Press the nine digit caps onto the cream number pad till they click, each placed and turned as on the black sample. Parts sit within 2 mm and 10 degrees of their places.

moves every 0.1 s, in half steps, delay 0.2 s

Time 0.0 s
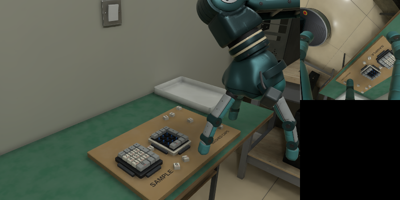C526 R542567350500600500419500559148t500416653i573542653m427542653e592497368

hold
Rt500508503i497498502m503498502
Rt500538510i483490507m517490507
Rt500570507i464479510m536479510
Rt500591489i454473507m546473507
Rt500577476i459476502m541476502
Rt500543479i475486499m525486499
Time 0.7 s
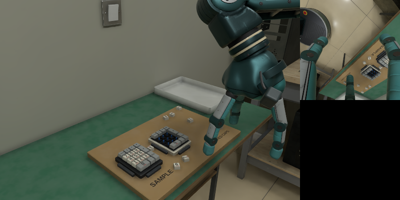C526 R542567350500600500419500559101t500455663i557533659m443533659e592497368

Ri495497500m505497500
Rt500505496i499500499m501500499
Rt500495503i495497492m505497492
Rt500480512i490494473m510494473
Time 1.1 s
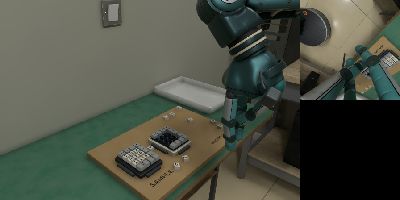C526 R542567350500600500419500559032t500528641i519511662m481511662e592497369

Rt500472514i497498458m503498458
Rt500477509i505503464m495503464
Rt500480509i505503475m495503475
Rt500490504i502501491m498501491
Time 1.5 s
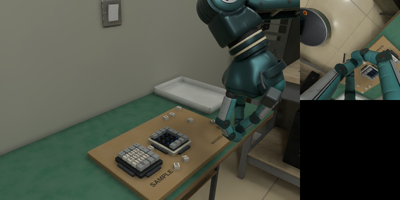C526 R542567350500600500419500559016t500522644i512507639m488507639e592497368

Rt500497500i502501496m498501496
Rt500498500i501501497m499501497
R490502511500494504500e498484505
R478504528498482514500e490474511
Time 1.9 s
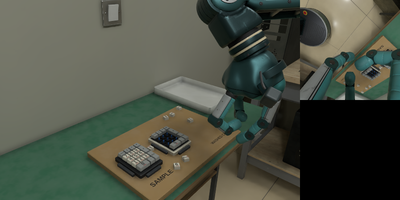C526 R542567350500600500419500559010t500502652i516509616m484509616e592497369

R478504532498482514500e491480515
R489502518499490507500
hold
R497498499
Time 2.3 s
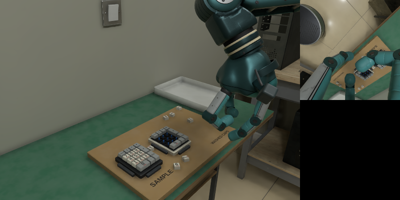C526 R539567353494600499415496553010t500500652i517510613m483510613e591493370

hold
hold
hold
R499500503500500500500
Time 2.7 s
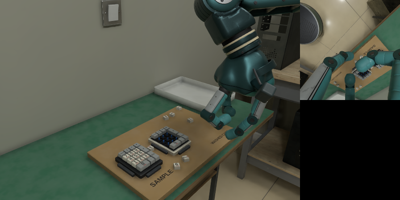C526 R538568354492600499414494551010t500500652i517510612m483510612e592494371

R496504506499496503500
R490508511501492506500
R484514518501488511500
R477518526500482515500
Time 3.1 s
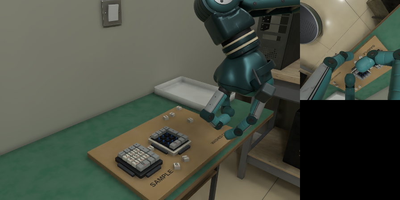C526 R538568355491600498413493549010t500500652i517510612m483510612e592495371

R474524534499476518500
R471526542499472522500e507540521
R470528549500466524500e514552525
R471530555503462525500
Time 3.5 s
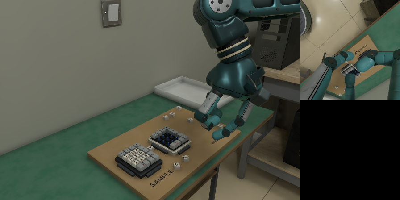C526 R533572361481598496409483537010t500500652i517510612m483510612e592498373

R477532559505456526500
R483532563509452524500
R492532568511448524500
R500530572514446520500
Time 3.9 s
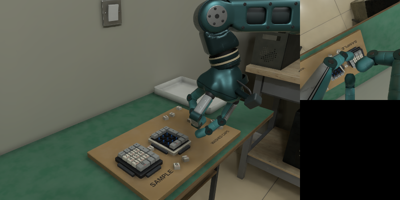C526 R527577371467594491406468514010t500500652i517510613m483510612e595508379

R516532577516444515500
R526530576518442511500
R538532577520442506500
R549530579522444501500
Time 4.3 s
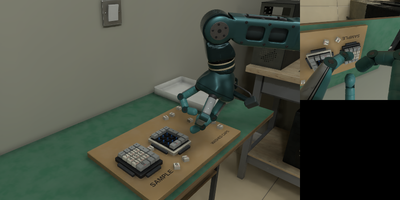C526 R528585387459590483415456470010t500500652i517510612m483510612e601520385

R559528581524446495500
R568524576524448491500
R576522575525452486500
R579518571524456485500
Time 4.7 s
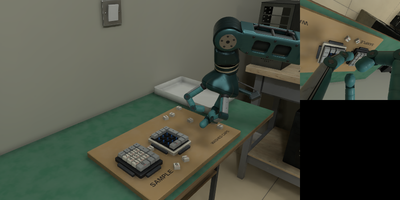C526 R539591404466592482435464434010t500500652i517510612m483510612e610532390

R579514567522460481500
R577508561519466480500
R573506554517472479500
R567504546515476480500
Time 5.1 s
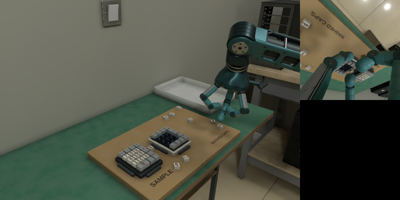C526 R555594418482598489455482412010t500500652i517510612m483510612e620541393

R559500537514480483500
R547498531511484486500
R534498522508488490500
R521500512503494492500
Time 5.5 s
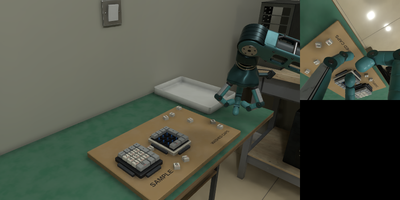C526 R568595427494600497468495405010t500500652i517510612m483510612e628547393

R510500507
hold
R500500500
hold
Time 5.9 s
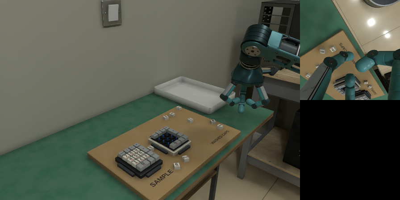C526 R573594430500600499473499404010t500500652i517510612m483510612e630548394

hold
B500500506
B500500520
R499500498 B500500539
R498500496502498499500 B500500555
B500500565
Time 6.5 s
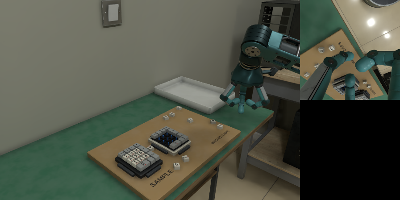C526 R572594428500600499475499403010t500500652i517510612m483510612e629548392

R499500496 B500500568
B500500565
B500500556
B500500543
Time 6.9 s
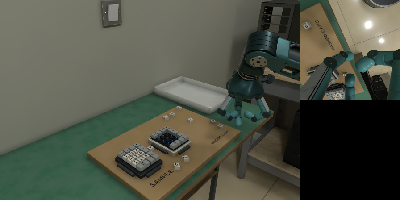C526 R564594409500600500490500401010t500500652i517510612m483510612e626548381

B500500524
R501500504 B503500508
B513500499
R498500504 B526500498
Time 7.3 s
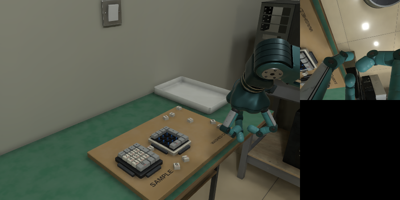C526 R559594389500600500505500400010t500500652i517510612m483510612e625548373

B540500499
B551500500
B560500500
B564500500
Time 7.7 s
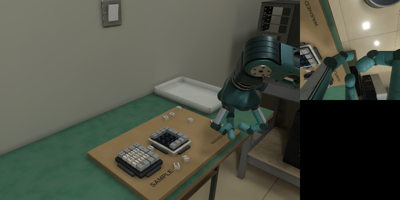C526 R552594392500600500505500400010t500500652i517510612m483510612e616548376

R500500500500502500500 B565500500
B562500500
B557500501
B548500501
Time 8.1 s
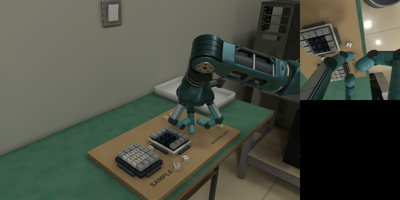C526 R526594400500600500505500400010t500500652i517510612m483510612e592548383

B536500500
B522500500
hold
hold
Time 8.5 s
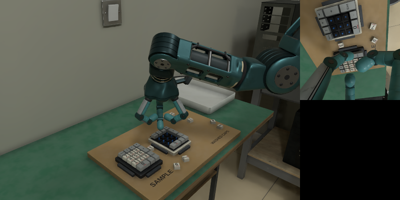C526 R507595406501600500504500400010t500500652i517510612m483510612e572548390

hold
hold
hold
hold
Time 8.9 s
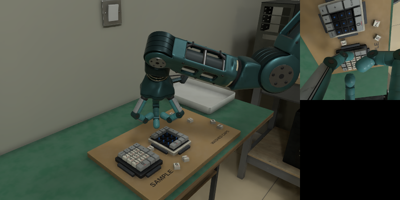C526 R505594407500600500504500400010t500500652i517510612m483510612e570548390

hold
hold
R504498500
hold
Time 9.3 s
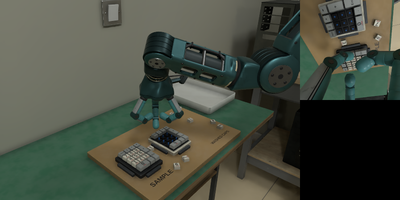C526 R504594407500600500505500400010t500500652i517510612m483510612e570548390

hold
R498506500
R498516500
R500532500
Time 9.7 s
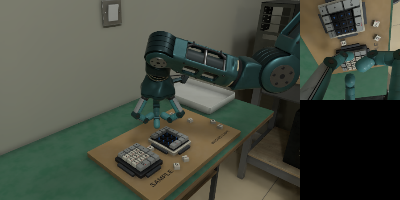C526 R505594407500600500505500400010t500500652i517510612m483510612e570548390

R500548500
R498548500
R498536500
R498520500
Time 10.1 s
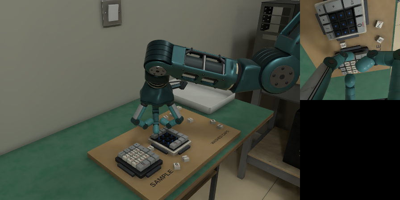C526 R505600407500600500505500400010t500500652i517510612m483510612e571549390

R500512500
hold
hold
hold
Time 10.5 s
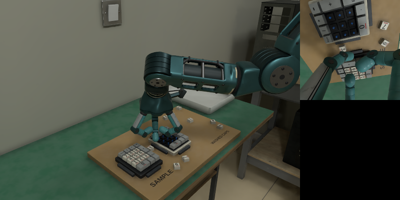C526 R504605407500600500504500400010t500500652i517510612m483510612e571549390

R500506500
R498512500498500500500
R498524500
R500530500
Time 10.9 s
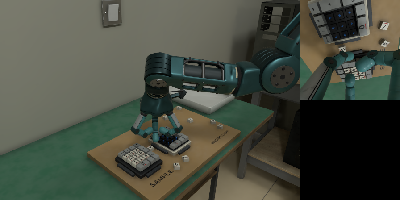C526 R504606407500600500505500400010t500500652i517510612m483510612e571549390

R502532500
R500528500
R498518502
R492510505
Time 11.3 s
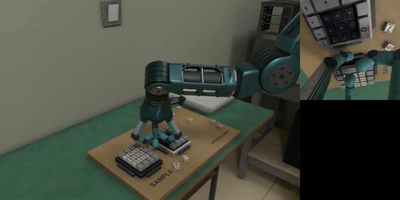C526 R504612407500600499504499400010t500500652i517510612m483510612e571548390

R489502509
R486500516
R482500518
R482500518
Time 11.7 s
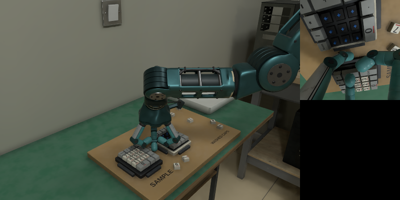C526 R503615408500600499504499400010t500500652i517510612m483510612e569547391

R485498514
R491498509
R496494502
R502486500
